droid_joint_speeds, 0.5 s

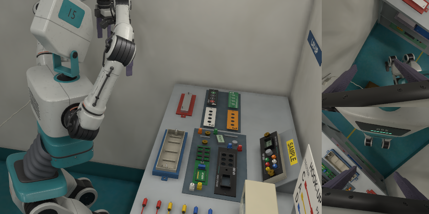R joints 156 9 -106 79 -26 101 -113, 306 -6 312, 0 0 -100, 0 100 0, 128. L joints -10 137 33 82 136 -108 18, 378 373 292, 0 0 -100, 0 -100 0, 128. Torso joints 195. Base. Camera -284 -1344 955, 44 75 -50, 87 -48 5

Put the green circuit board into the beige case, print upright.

[0.00, 0.01, 0.00, 0.01, 0.00, 0.00, 0.00, 0.00, 0.00, 0.00, 0.00, 0.00, 0.00, 0.00, 0.00, 0.00, 0.000, 0.139, -0.022, -0.607]
